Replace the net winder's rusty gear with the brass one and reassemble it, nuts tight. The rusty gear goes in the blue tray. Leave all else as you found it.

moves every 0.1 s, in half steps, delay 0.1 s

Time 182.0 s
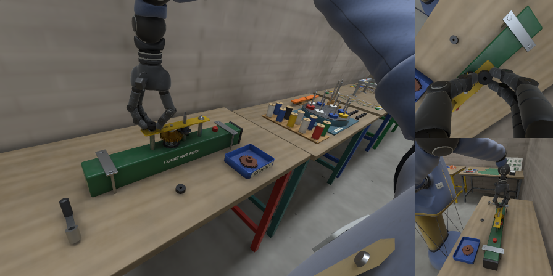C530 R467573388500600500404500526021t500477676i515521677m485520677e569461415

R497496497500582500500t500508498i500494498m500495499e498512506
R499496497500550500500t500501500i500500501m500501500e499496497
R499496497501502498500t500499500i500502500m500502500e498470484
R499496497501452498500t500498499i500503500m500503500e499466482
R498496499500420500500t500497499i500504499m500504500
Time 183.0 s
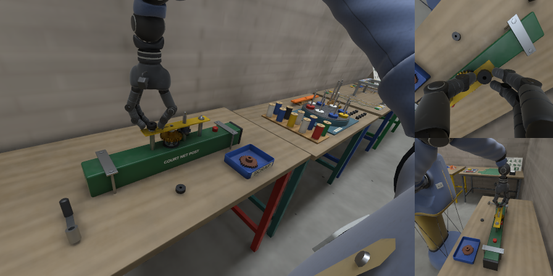C530 R467573388501600500400501498031t500472676i515526677m485525677e568453411

R499498497500406500500e499496497
R498498499500410500500m500502501
R498498499500406500500m500501500
R499498497500402500500
R500498496500398500500e497480486
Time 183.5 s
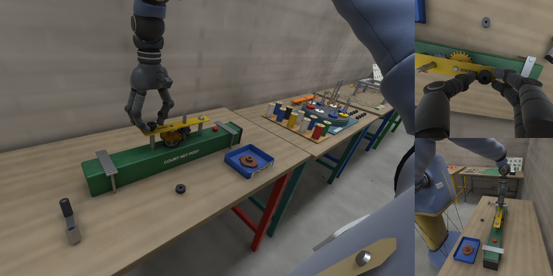C530 R466573389501600500437500422036t500470677i515528678m485528678e568450409

R499496497502398501500
R497496497502400501500e494478482
R497498497500400500500
R499498497500398500500e494478482
R499498497500398500500
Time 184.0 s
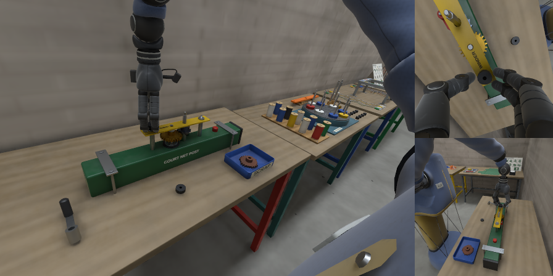C530 R466573388500600500524500403036t500470677i515528678m485528678e566444405

R500496496500398500500
R498498495500400500500e491478479
R500498496500400500500
R500496496500398500500
R500496496500398500500e493478480
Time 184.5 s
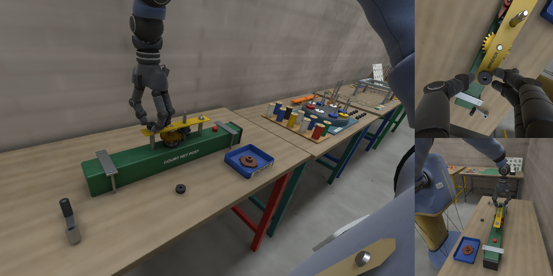C530 R466573388501600500592499461036t500470677i515528678m485528678e565437399

R500496496500398500500
R500496496500400500500
R502498496500400500500e492478477
R502498496500398500500
R500498496500398500500
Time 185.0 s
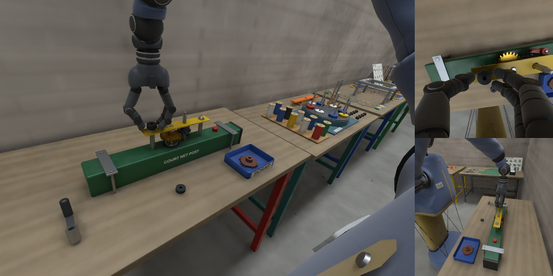C530 R466573388501600500587499550036t500470677i515528678m485528678e563431392

R500498496500398500500e491478475
R501498498500400500500t500505500i500495500m500495500
R502498496500400500500e488478471
R502498496500408500500t500505500i500495500m500495500
R502498496500442500500t500501500i500499500m500499500
